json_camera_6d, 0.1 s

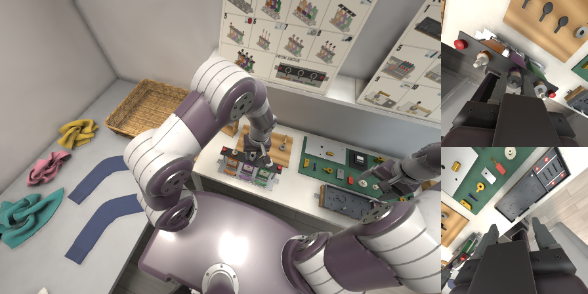R 524 140 618, 0 50 86, 59 70 -40, 74. L 132 35 735, 0 51 86, 100 0 0, 32. Base. Camera 820, 0 -51 -86
{"right": {"position": [0.524, 0.140, 0.618], "rotation": [0.804, -0.511, 0.302, 0.594, 0.696, -0.404], "gripper": 0.074}, "left": {"position": [0.132, 0.035, 0.735], "rotation": [-0.003, -0.860, 0.511, 1.000, -0.004, -0.001], "gripper": 0.032}, "base": [0.000, 0.000, 0.000]}

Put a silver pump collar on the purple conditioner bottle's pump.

{"right": {"position": [0.524, 0.140, 0.619], "rotation": [0.804, -0.511, 0.302, 0.594, 0.696, -0.404], "gripper": 0.074}, "left": {"position": [0.132, 0.036, 0.738], "rotation": [-0.479, -0.754, 0.449, 0.878, -0.413, 0.244], "gripper": 0.020}, "base": [0.000, 0.000, 0.000]}
